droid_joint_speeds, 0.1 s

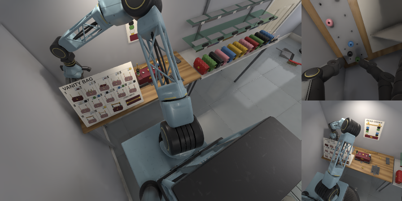R joints 13 51 58 97 -47 52 -93, 701 330 125, 4 14 -99, -89 45 3, 35, tips 0 -30 176, 30 122 159, 0 28 178, -30 124 157. Torso joints 464. Camera -1 170 799, 44 -25 -86, -49 -87 0

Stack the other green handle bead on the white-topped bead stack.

[-0.20, 0.24, 0.06, -0.08, -0.41, 0.00, -0.61, 0.77, 0.000, 0.000, 0.000, 0.000, 0.000, 0.000, 0.000, 0.000, 0.000, 0.000, 0.000, 0.000, 0.006]
